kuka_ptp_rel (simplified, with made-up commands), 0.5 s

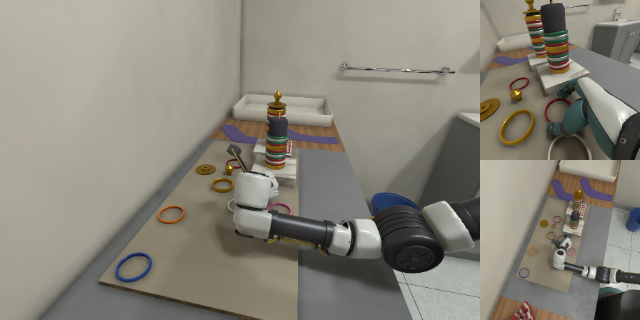R joints 54 4 50 -56 -95 141, 622 -440 28, 43 -54 -72, -72 -69 9, 63, tips 17 8 124, 24 85 126, 6 86 125, -10 41 61, -22 40 54. Torso joints 228. Base. Camera 577 180 438, 11 -88 -45, -99 -14 2

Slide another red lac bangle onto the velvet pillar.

PTP_REL {A1 2.54, A2 0.21, A3 5.37, A4 -0.88, A5 -4.08, A6 -6.81}
GRIP(47.8)
SET_thumb({thumb_x 0.9, thumb_y -1.3, thumb_z 0.0})
SET_ring({ring_x 0.1, ring_y -0.1, ring_z 1.1})
SET_little({little_x 0.1, little_y 0.2, little_z 1.9})
